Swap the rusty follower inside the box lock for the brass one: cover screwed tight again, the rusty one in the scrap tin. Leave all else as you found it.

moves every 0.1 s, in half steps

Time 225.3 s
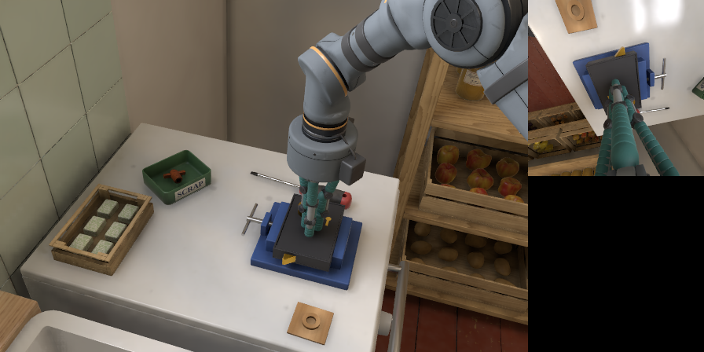C542 R526662400500600500402500478008e553551363

R498500499500524500500
R498500499500550500500
R500500497500576500500e503502500
R500500497500596500500
R500500497500606500500
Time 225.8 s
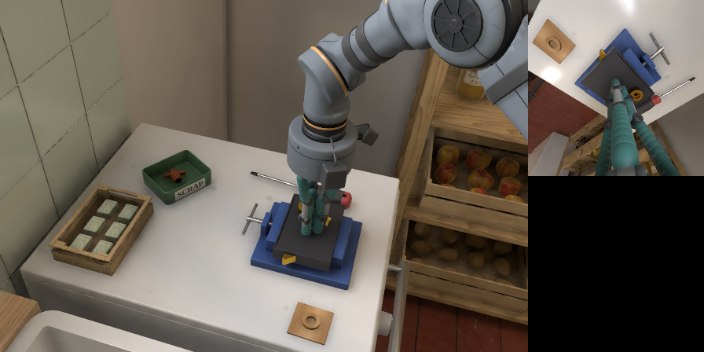C542 R526662400500600500408500540008e553551363

R500500497500606500500
R500500497500606500500
R500500497500606500500
R498500496500606500500
R498500496500606500500
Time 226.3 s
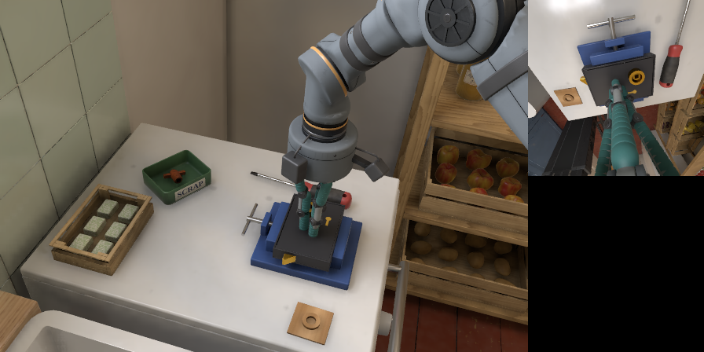C542 R526662400500600500483500599008e552549363

R498500496500606500500
R498500496500606500500
R498500496500606500500
R498500496500606500500
R498500496500608500500
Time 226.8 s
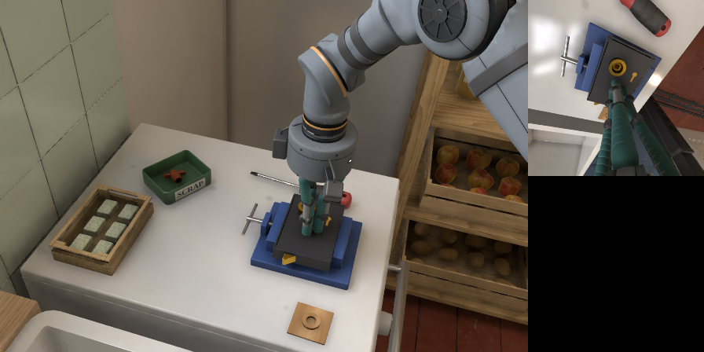C542 R526663400500600500573500568008e550549362

R498500496500608500500
R498500496500606500500
R498500496500606500500
R498500496500606500500e500500500
R498500496500606500500
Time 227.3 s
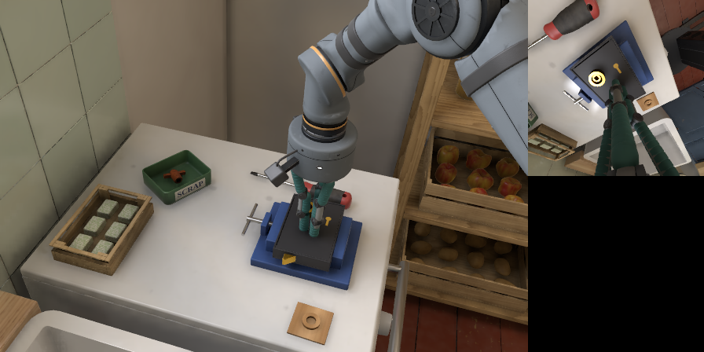C542 R526663400500600500597500476008e549548362

R498500496500606500500
R498500496500606500500
R498500496500606500500
R498500496500606500500
R498500496500606500500
